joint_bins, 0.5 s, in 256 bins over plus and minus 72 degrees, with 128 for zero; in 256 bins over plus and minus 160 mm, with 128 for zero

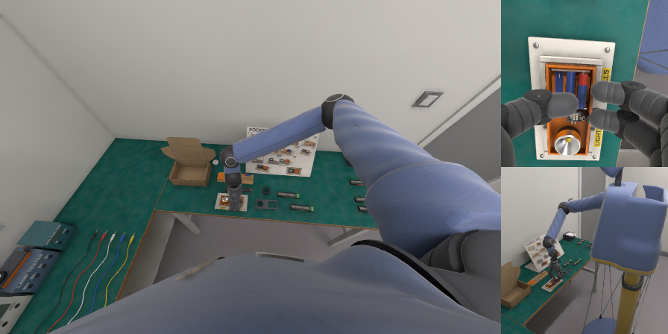R joints 73 16 -114 108 -67 -22 11, 509 36 46, -4 1 -100, -99 17 4, 11, tips 0 -18 158, 15 16 160, -15 16 160. Torso joints 889. Base. Head -5 55. Camera 129 -10 934, 57 -5 -82, -9 -100 0

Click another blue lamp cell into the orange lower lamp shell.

126 128 127 125 130 127 125 18 128 128 128 128 128 128 128 128 128 128 128 128 128 128 128
